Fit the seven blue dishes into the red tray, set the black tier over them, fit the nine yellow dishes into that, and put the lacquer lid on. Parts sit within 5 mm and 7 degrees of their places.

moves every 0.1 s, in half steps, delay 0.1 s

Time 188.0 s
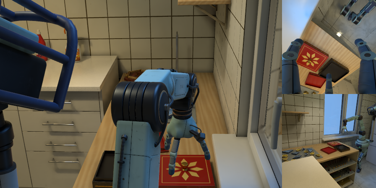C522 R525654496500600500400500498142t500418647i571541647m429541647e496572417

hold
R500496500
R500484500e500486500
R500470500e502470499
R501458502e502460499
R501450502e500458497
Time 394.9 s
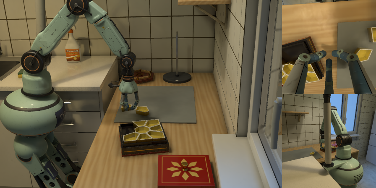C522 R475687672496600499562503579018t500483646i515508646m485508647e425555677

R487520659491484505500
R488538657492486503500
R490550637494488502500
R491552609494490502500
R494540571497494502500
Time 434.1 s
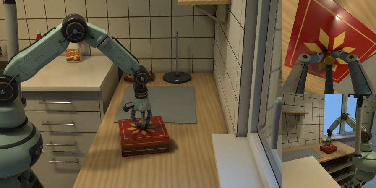C522 R493691624500600503488497599012t500486644i513507645m489507645e429571607

R498500501t501509496i488490492m510494494
Rt500499500i499500500m501500500
Rt500498500i502501500m498501500
R500500500t500496500i503502500m497502500
Rt500490501i508505500m490505500
Rt500487502i511506501m487507501
Rt500486503i511506502m488506502
Rt500488502i505503501m495503501
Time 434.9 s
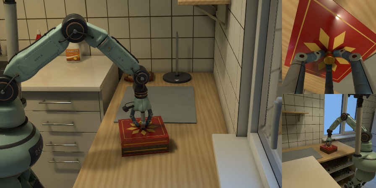C522 R493690624500600503488497599030t500477645i520512645m480512645e429571608

R499500498i501501501m499500501
R499494498i500501500m499500500
R502480499t500505499i494497498m506497498
R502458499t500515497i487492495m513492495
R496440501t500521493i480488490m521488490
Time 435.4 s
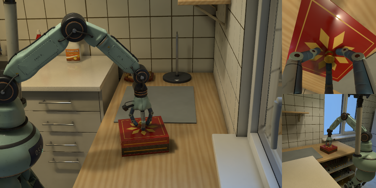C522 R493688624500600503488497599043t500467646i524514646m476514646e428569607

R488432501t500499501i501500501m499501501
R470426503i511506505m489506505
R445428505m486508506
R429432507
R427442507
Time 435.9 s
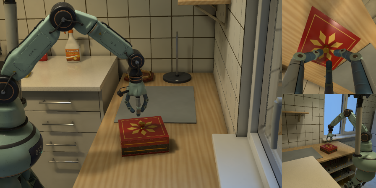C522 R486670625501600503489497599035t500473646i522512646m479512646e417557606

R441458505
R464478503
R484494502
R496500501
hold
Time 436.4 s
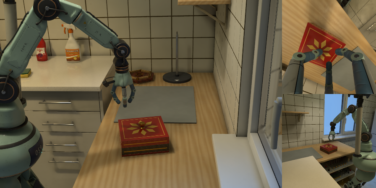C522 R473661626501600503488497599040t500472646i524514647m476514646e405547604

hold
hold
hold
hold
hold
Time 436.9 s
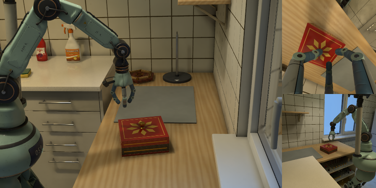C522 R473661626500600503488497599040t500472646i524514647m476514646e405547604

hold
hold
hold
hold
hold
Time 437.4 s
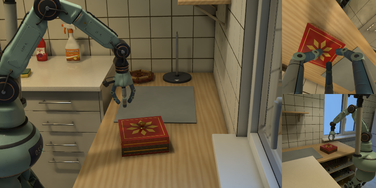C522 R473661626500600503488497599040t500472646i524514647m476514646e406547604

done
